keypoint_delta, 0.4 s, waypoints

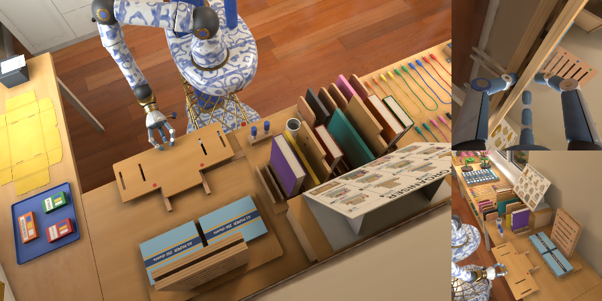R -338 1099 545, 38 36 -85, 15 -93 -33, 32, tips 0 -25 146, 20 12 146, -20 12 146. Base. Camera 1129, -8 90 42, 100 9 0

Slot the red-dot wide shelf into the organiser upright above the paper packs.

R499522501510453480501463499t500504499i494497499m506496499 B500500500
